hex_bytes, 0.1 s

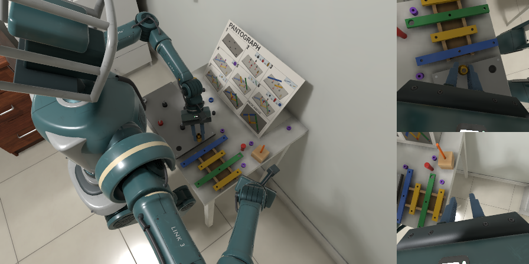R 169 811 257, 26 86 43, 86 -1 -50, 31. L -29 875 482, 9 87 -49, -99 2 -14, 21. Base. Camera 928, -3 87 50, 100 4 0

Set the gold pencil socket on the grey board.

800800800800800800B8980689B8057E37F6822DA7800800800
